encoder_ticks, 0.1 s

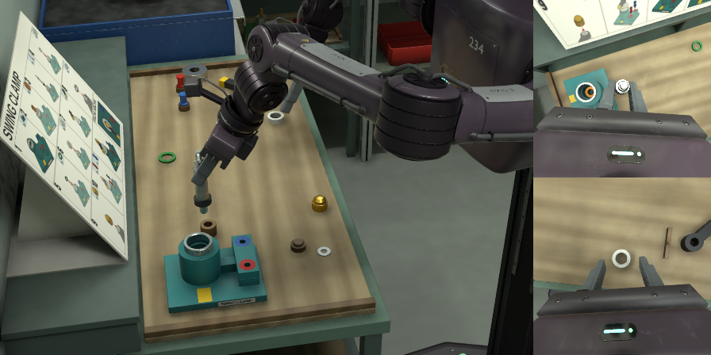R joints 101 139 -107 136 -61 -11 -97, 277 -456 60, 45 -1 -89, -2 -100 0, 56. L joints 105 10 -98 90 -63 -8 -43, 548 -107 174, 42 -29 -86, -57 -82 0, 21. Torso joints 727. Base. Camera 832 1047 1010, -26 -77 -58, -94 35 -3
3193,3628,831,3594,1349,1922,949,56,3243,2158,933,3073,1329,1958,1558,21,727,0,0,2048

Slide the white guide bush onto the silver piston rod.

3193,3628,831,3594,1349,1922,948,56,3261,2214,942,3090,1302,1969,1566,0,727,0,0,2048
